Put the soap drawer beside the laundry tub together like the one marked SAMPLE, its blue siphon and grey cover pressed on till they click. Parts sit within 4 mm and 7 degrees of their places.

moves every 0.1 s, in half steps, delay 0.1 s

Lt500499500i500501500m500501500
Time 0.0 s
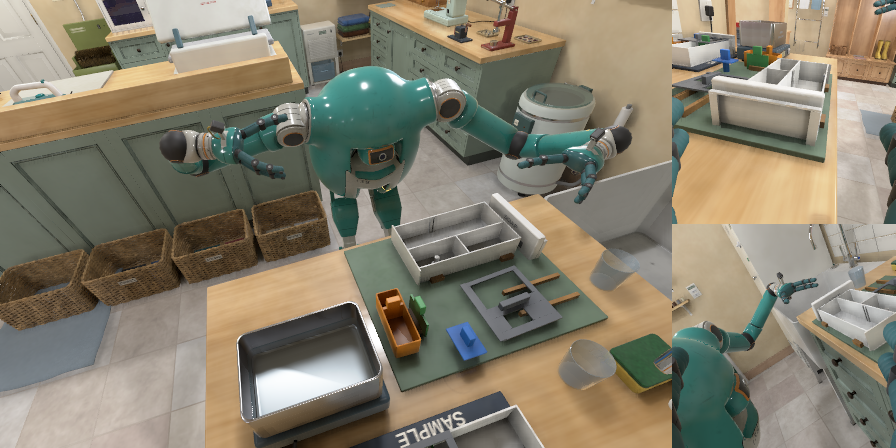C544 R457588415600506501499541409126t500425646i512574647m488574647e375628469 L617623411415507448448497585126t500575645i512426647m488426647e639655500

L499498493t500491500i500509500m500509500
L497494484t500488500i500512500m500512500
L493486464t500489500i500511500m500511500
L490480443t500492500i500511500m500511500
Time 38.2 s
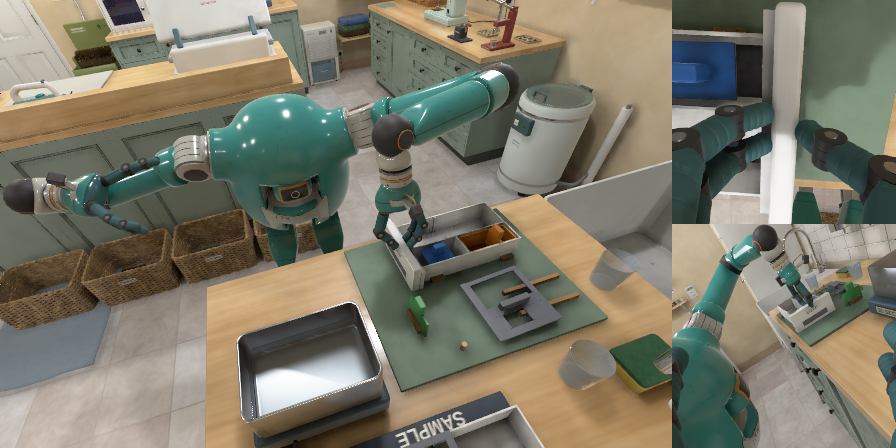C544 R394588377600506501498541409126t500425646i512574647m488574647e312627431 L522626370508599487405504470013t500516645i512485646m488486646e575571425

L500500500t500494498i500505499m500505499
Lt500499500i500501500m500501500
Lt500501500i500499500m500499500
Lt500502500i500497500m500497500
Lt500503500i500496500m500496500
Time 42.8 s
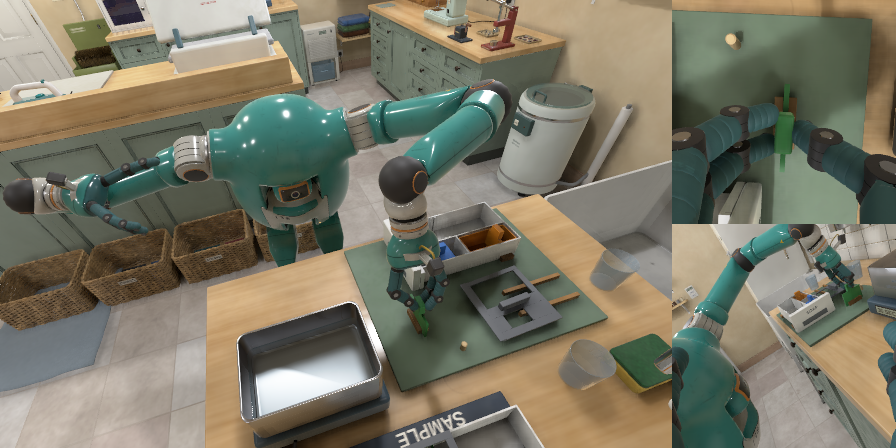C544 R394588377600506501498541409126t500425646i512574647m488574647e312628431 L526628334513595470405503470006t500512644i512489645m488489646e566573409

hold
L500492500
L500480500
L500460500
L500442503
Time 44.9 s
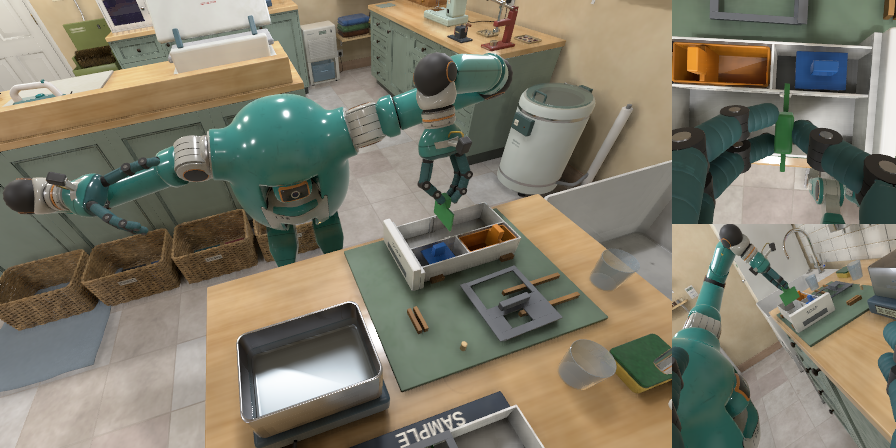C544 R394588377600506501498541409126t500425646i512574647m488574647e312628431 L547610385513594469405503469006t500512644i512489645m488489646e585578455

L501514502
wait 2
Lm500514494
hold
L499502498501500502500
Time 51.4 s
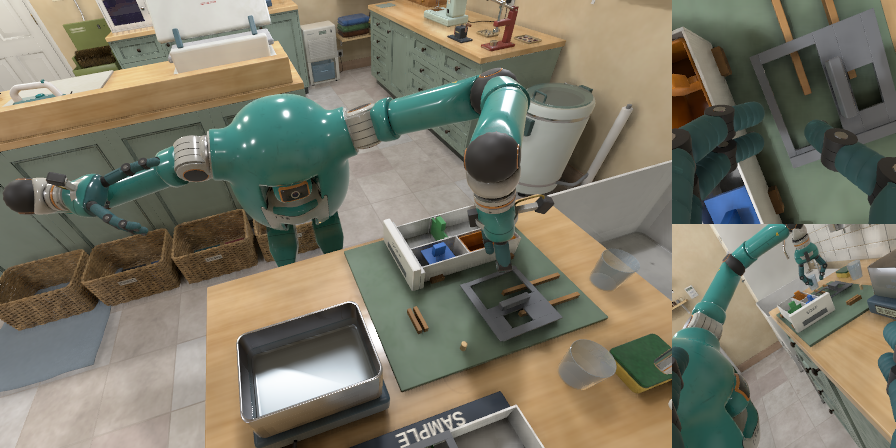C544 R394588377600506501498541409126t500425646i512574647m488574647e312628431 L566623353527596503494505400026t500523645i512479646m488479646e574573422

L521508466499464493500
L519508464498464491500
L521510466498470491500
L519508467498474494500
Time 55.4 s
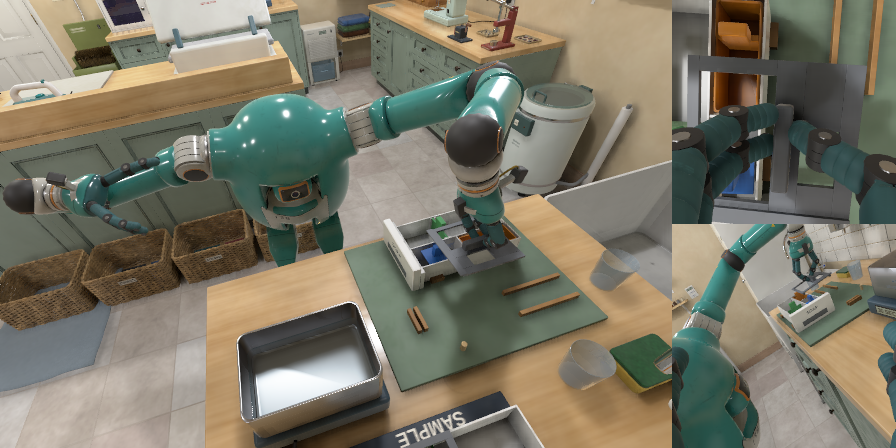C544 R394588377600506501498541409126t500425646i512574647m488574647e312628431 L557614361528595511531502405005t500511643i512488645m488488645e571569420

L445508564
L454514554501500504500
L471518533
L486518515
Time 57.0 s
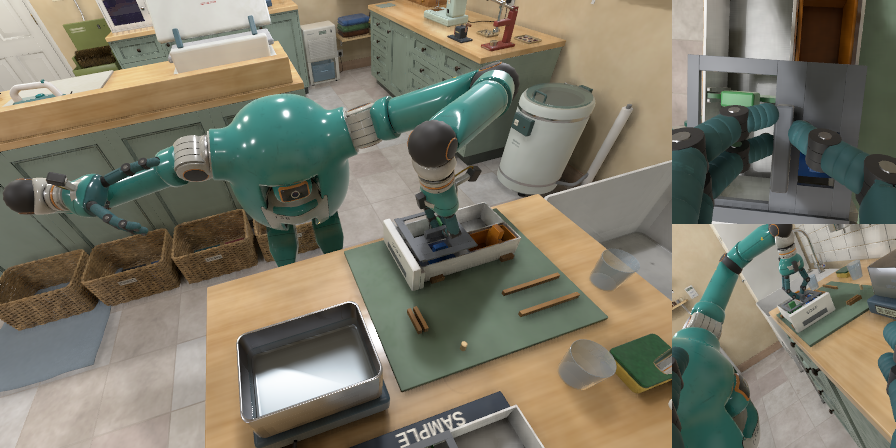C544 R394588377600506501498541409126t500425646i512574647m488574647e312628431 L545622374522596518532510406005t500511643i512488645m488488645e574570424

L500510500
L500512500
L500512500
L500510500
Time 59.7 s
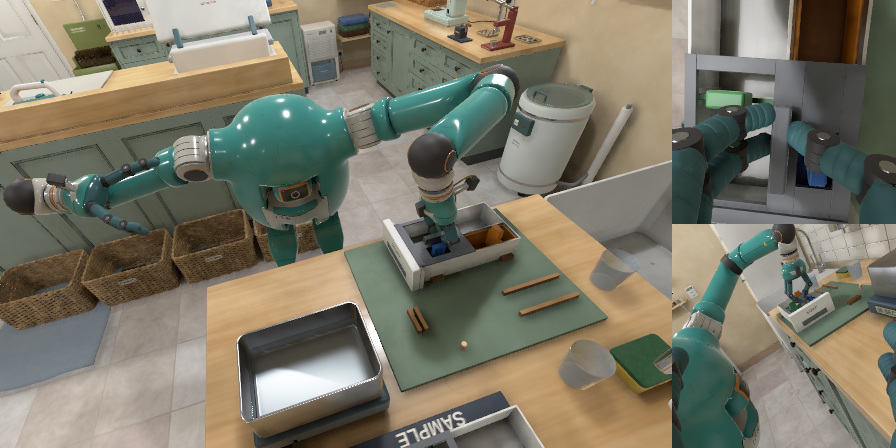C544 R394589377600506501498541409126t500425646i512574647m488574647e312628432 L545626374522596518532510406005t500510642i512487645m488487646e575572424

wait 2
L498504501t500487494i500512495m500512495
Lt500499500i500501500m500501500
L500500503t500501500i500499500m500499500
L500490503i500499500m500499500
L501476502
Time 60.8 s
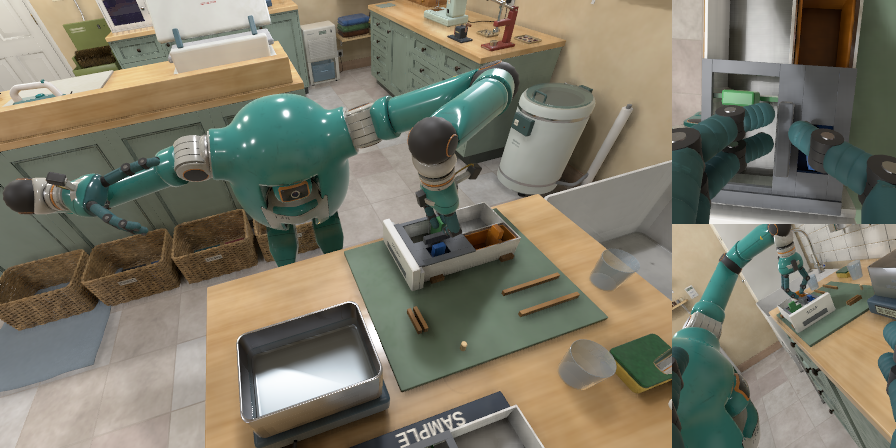C544 R394588377600506501498541409126t500425646i512574647m488574647e312627432 L544619374522596516531508405011t500513642i512485646m488484646e575570425

L514454517473506508500
L520456525468506509500t500506501
L525460534468506512500
L530468538468506512500
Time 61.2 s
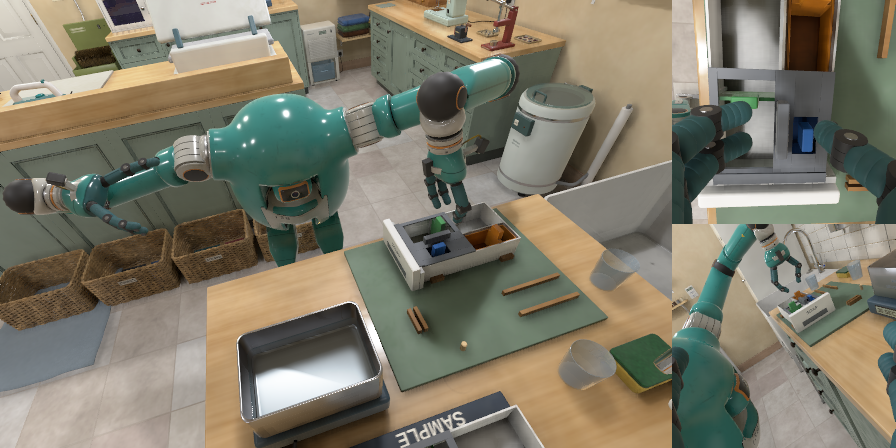C544 R394588377600506501498541409126t500425646i512574647m488574647e312628432 L547609377517599496528491404042t500530645i512470647m488470646e580571438

L533474538468506512500
L532478536471506509500
L527482534475504508500
L521488527482502507500
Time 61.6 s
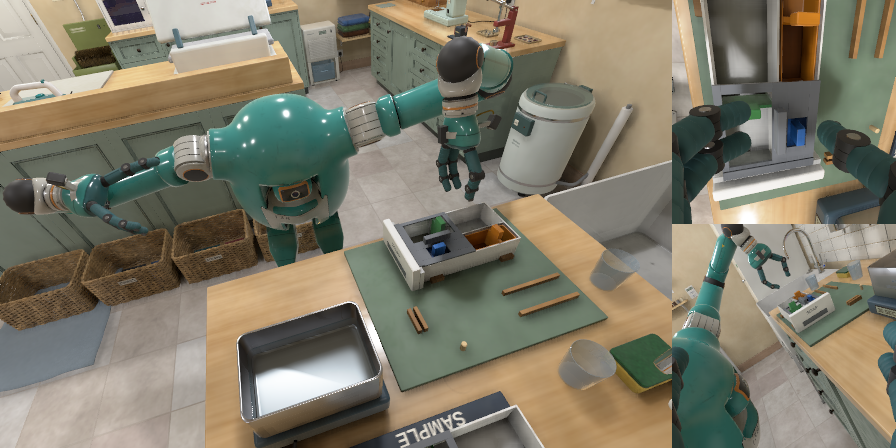C544 R394588377600506501498541409126t500425646i512574647m488574647e312628432 L553604384509596474526473407044t500531645i512470647m488470646e585579458

L517490520491502505500
L512494511
hold
L501500502500500500500
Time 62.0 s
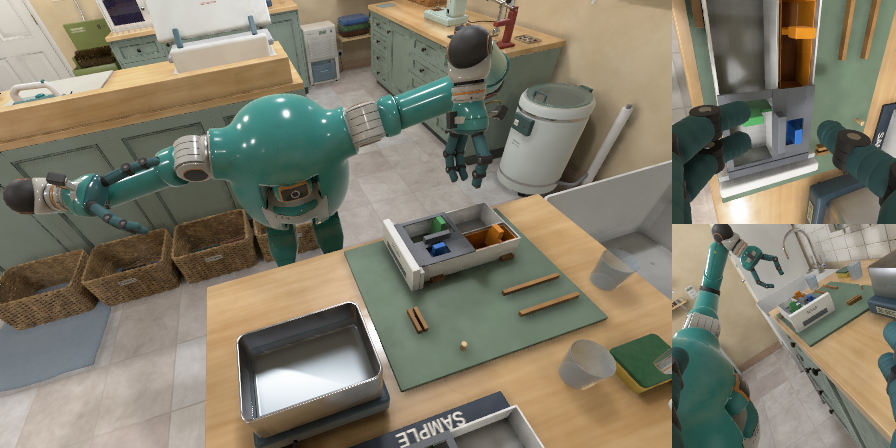C544 R394588377600506501498541409126t500425646i512574647m488574647e312628432 L557601389504593463525464410044t500531645i512470647m488470646e586584467

hold
hold
hold
L499500498
hold
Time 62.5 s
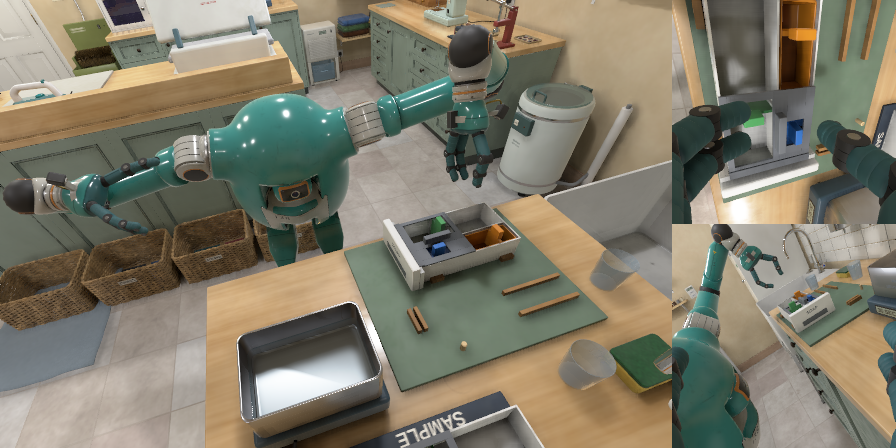C544 R394588377600506501498541409126t500425646i512574647m488574647e312628432 L557601390504593463525464410044t500531645i512470647m488470646e586584467

hold
hold
hold
hold
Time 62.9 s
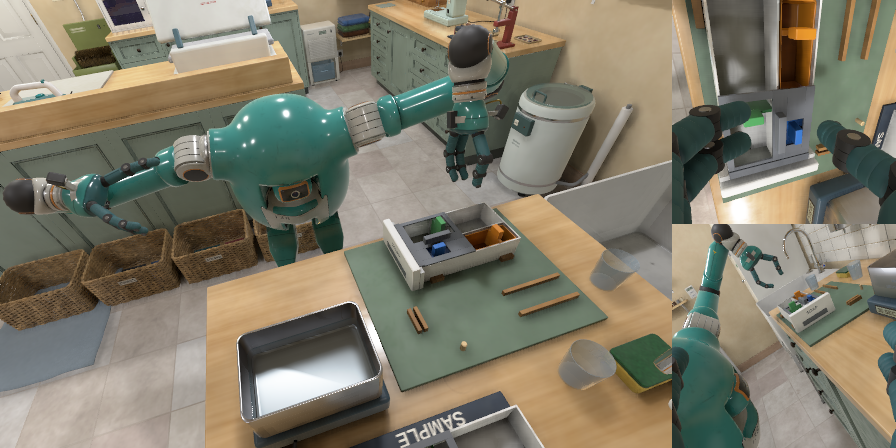C544 R394588377600506501498541409126t500425646i512574647m488574647e312627432 L557601389504593463525464410044t500531645i512470647m488470646e586584467

hold
hold
hold
hold
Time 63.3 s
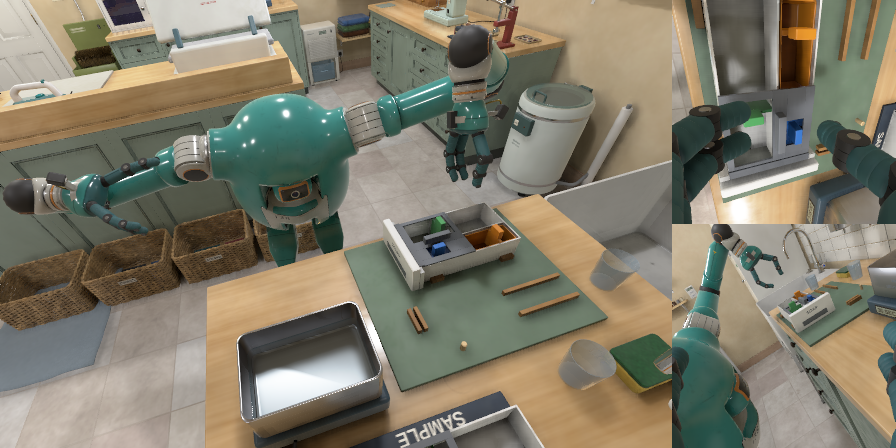C544 R394588377600506501498541409126t500425646i512574647m488574647e312627432 L557601389504593463525464410044t500531645i512470647m488470646e586584467

done
